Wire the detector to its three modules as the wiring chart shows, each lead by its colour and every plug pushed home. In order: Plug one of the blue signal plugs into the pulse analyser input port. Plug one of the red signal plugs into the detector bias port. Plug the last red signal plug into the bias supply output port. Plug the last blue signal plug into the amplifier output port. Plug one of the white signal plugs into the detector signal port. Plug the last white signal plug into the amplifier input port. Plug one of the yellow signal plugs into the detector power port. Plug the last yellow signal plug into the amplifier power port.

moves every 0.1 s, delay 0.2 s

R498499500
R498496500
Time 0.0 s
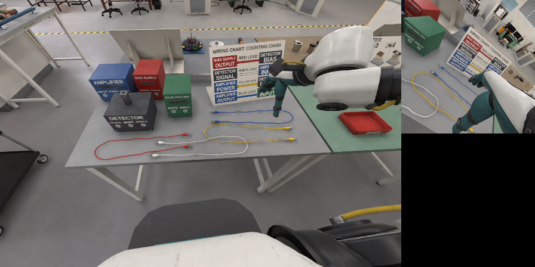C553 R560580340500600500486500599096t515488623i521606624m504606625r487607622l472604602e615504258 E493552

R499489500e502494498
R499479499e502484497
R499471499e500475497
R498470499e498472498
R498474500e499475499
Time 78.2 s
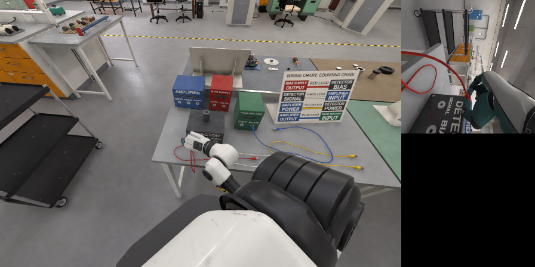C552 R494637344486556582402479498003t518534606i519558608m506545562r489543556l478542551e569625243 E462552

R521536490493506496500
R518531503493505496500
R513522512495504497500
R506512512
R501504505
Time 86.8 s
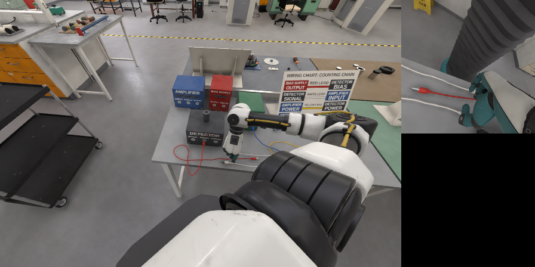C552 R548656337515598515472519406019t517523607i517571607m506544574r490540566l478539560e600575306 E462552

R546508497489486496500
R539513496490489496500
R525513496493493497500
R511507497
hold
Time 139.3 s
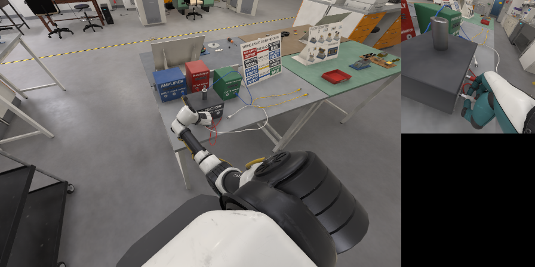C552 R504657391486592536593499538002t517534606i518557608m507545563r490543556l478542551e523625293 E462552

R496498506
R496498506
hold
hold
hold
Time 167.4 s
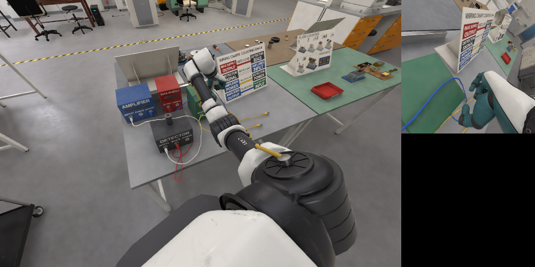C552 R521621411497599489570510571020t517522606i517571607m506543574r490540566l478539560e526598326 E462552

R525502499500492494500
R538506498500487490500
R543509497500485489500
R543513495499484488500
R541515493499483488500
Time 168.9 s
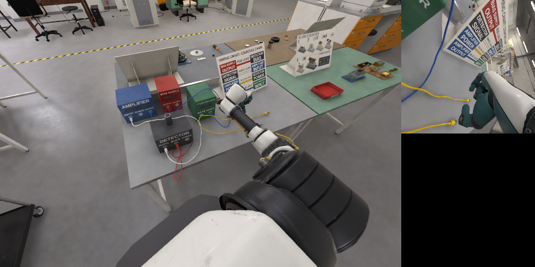C552 R568642403550587499511495599020t517522606i517571607m506543574r490540566l478539560e574607306 E462552

R536523482498485487500
R534524483499485487500
R528525485500486489500
R522525488501488491500
R512516493501493494500
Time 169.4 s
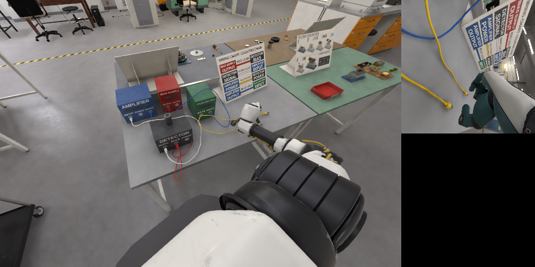C552 R586654396567573512483499599020t517522606i517571607m506543574r490540566l478539560e592599296 E462552

hold
hold
hold
hold
hold
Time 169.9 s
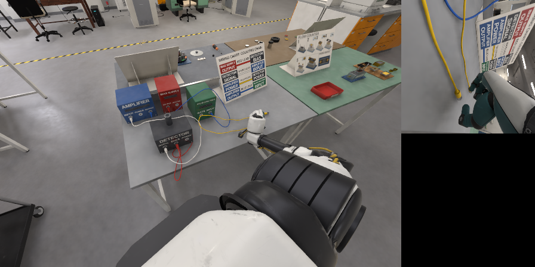C552 R593661393571567521472500596020t517523606i517571607m506543574r490540566l478539560e595599291 E462552

R499498502
R498498502
hold
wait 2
R500506500t501505500i501495500
R501514501
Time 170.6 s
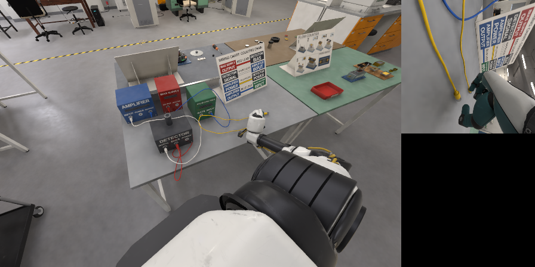C552 R592661394571567521472500596020t517522606i517571607m506543574r490540566l478539560e594600291 E462552

R500517500i500495500
R499514500t500502500i500495500
R498508500
R499504500t500502500i501495500
Rt500503500i501495500
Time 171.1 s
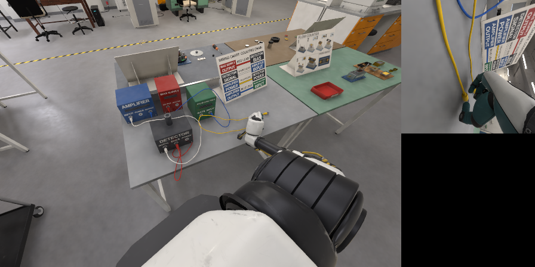C552 R593667394571567521472500596012t518528606i517565608m506543574r490540566l478539560e590605290 E462552

Rt500503500i500495500
Rt500504500i500495500
Rt500504500i500495500
Rt501500500i500499500
Rt501502498i501497498m500500499r500500499l500500499
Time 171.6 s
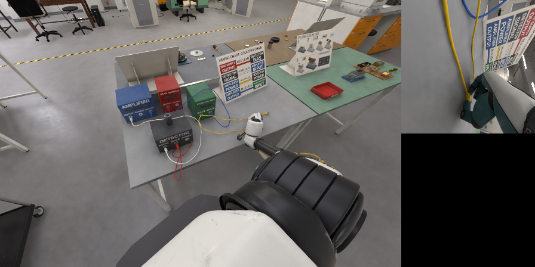C552 R593668395571567521472500596005t517531606i518558608m506543574r490540566l478539560e589606290 E462552

Rt501506496i501494496m500500497r500500497l501500497
Rt501509496i502492495
Rt501507497m500500497r500500497l501501497
Rt501508496i502490495m500500497r500500497l501500497
Rm500500497l501500498
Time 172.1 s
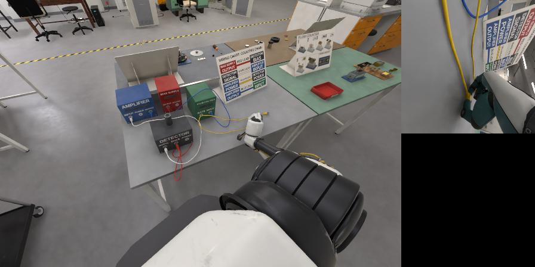C552 R593668395571567521472500596002t518533606i519558608m506543572r490540563l479539558e589606290 E462552

Rm500500497r500500497l500500498
R498498499t501510495i502488494m500500497l500500498
R493488497499499500500t501513493i502485491m500500497r500501497l500500498
R486478495499497500500t501514493i501485491m500500497l500501498
R473469492499493499500t502513494i499486492m500500497
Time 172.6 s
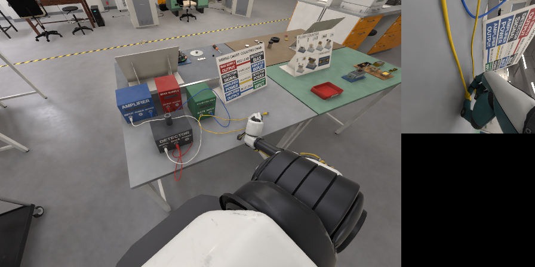C552 R593667395571567521472500596002t518534606i521557608m506543567r490540559l479539554e589606290 E462552

R462468488498490498500t502512494i501487492m500501498r499501499l500501499
R453470484497488498500t501510494i502489493l500501499
R451473483497488498500t501512493i503487492m500501499r500501499
R449476481498487498500t501513492i503486491r500501499l500501499
R450477480498485498500t501515491i503485490r500502499
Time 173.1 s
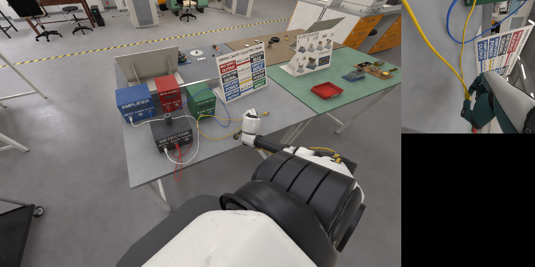C552 R579655390569566528460503592003t518533607i518557609m506544563r490541557l478541552e597597290 E462552

R451478476498484499500t501514492i503485491
R453478474498484499500i503484490
R454478471499483499500t502515491i502484489
R455479470499481499500
R456481468499480500500
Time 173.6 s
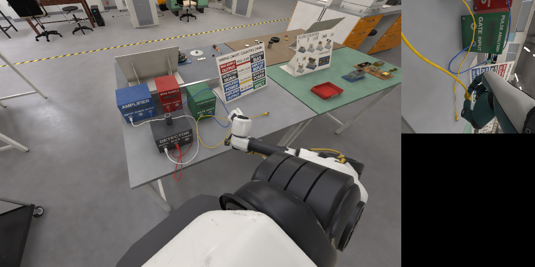C552 R555644380562566543439506579003t517533607i519557609m506545563r490543556l478542551e599596288 E462552

R457484468500480500500
R458487469500481501500
R459491472501482501500
R459496476501483502500
R460501478501483503500
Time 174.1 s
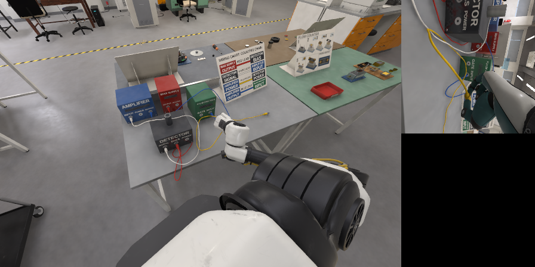C552 R534636364545565561417507555003t517534607i520557609m506545563r490543556l478542551e599600280 E462552

R461504480501482503500
R463507481501481503500
R467511482501480504500
R471514484501480505500
R474517486500480505500
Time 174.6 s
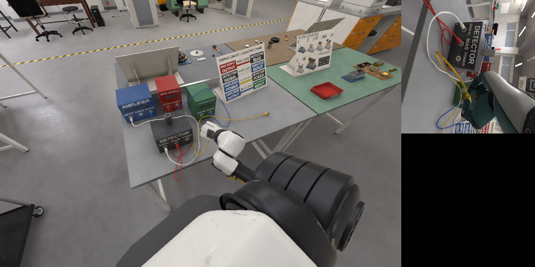C552 R515636354523565572404503528003t517534607i520557609m506545563r490543556l478542551e584619261 E462552

R476518487499480504500
R479519488499480504500
R480520489498480504500
R482520491498481504500
R483519493498481504500
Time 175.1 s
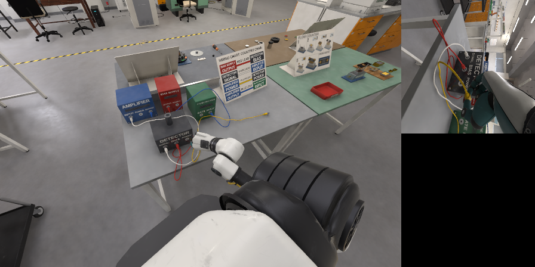C552 R502644347493565575400495495003t517534607i520557609m506545563r490543556l478542551e583619256 E462552

R485518496498482504500
R487516499497484503500
R488513503497487502500
R489509506498489501500
R492505506499493501500
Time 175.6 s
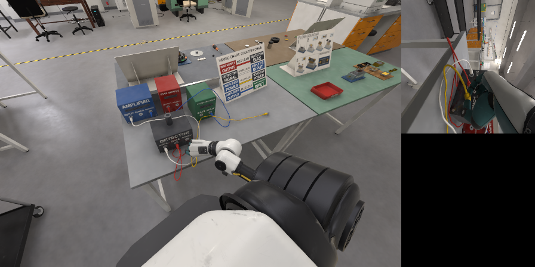C552 R493653343467566568407488466003t517534607i520557609m506545563r490543556l478542551e587616265 E462552

R497502503499497500500t503513493i502485490
Rt502508496i501489493
Rt502506497i501491495
R499499499
hold
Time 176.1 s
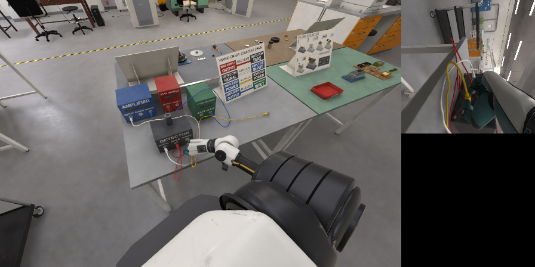C552 R490656345459566563411486457003t518533607i519557609m506545563r490543556l478542551e587615272 E462552

R496498506500499500500t500508496i501491494
R492498515500497500500
R491498519
R492498517
R494499511
